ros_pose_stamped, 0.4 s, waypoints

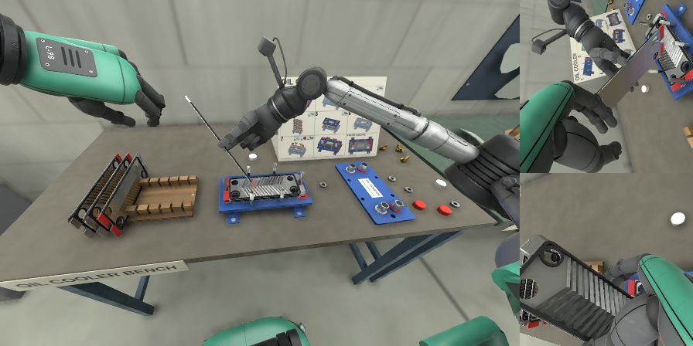R 487 -29 1058, -25 86 -44, 79 -7 -60, 81, tips 15 0 125, 24 96 126, 6 96 126, -10 42 56, -22 42 51. L 457 110 1149, 62 4 -78, -12 99 -4, 17, tips 15 -31 125, 23 -63 125, 6 -63 126, -10 -40 66, -22 -39 60. Base. Head -14 37. Camera 139 -20 1296, 69 -19 -70, -24 -97 3
right_pose: {position: {x: 0.4865, y: -0.0294, z: 1.0583}, orientation: {x: -0.719, y: -0.451, z: -0.143, w: 0.509}}
right_gripper: {position: 0.0811}
right_thumb: {thumb_x: 0.0151, thumb_y: -0.0004, thumb_z: 0.1248}
right_index: {index_x: 0.0238, index_y: 0.0957, index_z: 0.1262}
right_middle: {middle_x: 0.0062, middle_y: 0.0958, middle_z: 0.1255}
right_ring: {ring_x: -0.0103, ring_y: 0.0420, ring_z: 0.0563}
right_little: {little_x: -0.0218, little_y: 0.0415, little_z: 0.0511}
left_pose: {position: {x: 0.4569, y: 0.1104, z: 1.1485}, orientation: {x: -0.062, y: 0.942, z: 0.000, w: 0.329}}
left_gripper: {position: 0.0169}
left_thumb: {thumb_x: 0.0151, thumb_y: -0.0309, thumb_z: 0.1246}
left_index: {index_x: 0.0232, index_y: -0.0628, index_z: 0.1253}
left_middle: {middle_x: 0.0062, middle_y: -0.0630, middle_z: 0.1257}
left_ring: {ring_x: -0.0100, ring_y: -0.0400, ring_z: 0.0660}
left_little: {little_x: -0.0216, little_y: -0.0387, little_z: 0.0599}
base: {forward: 0.0000, left: 0.0000, turn_left: 0.000}
head: {pan: -0.243, tilt: 0.648}

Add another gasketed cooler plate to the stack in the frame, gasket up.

right_pose: {position: {x: 0.4776, y: -0.0911, z: 1.0333}, orientation: {x: -0.767, y: -0.579, z: -0.080, w: 0.265}}
right_gripper: {position: 0.0661}
right_thumb: {thumb_x: 0.0160, thumb_y: 0.0159, thumb_z: 0.1257}
right_index: {index_x: 0.0235, index_y: 0.0888, index_z: 0.1271}
right_middle: {middle_x: 0.0062, middle_y: 0.0862, middle_z: 0.1254}
right_ring: {ring_x: -0.0105, ring_y: 0.0422, ring_z: 0.0562}
right_little: {little_x: -0.0212, little_y: 0.0410, little_z: 0.0512}
left_pose: {position: {x: 0.5084, y: 0.1891, z: 1.0849}, orientation: {x: -0.011, y: 0.983, z: -0.013, w: 0.181}}
left_gripper: {position: 0.0156}
left_thumb: {thumb_x: 0.0150, thumb_y: -0.0312, thumb_z: 0.1246}
left_index: {index_x: 0.0232, index_y: -0.0618, index_z: 0.1253}
left_middle: {middle_x: 0.0062, middle_y: -0.0620, middle_z: 0.1257}
left_ring: {ring_x: -0.0100, ring_y: -0.0399, ring_z: 0.0659}
left_little: {little_x: -0.0213, little_y: -0.0386, little_z: 0.0599}
base: {forward: -0.0001, left: 0.0000, turn_left: 0.000}
head: {pan: -0.242, tilt: 0.649}
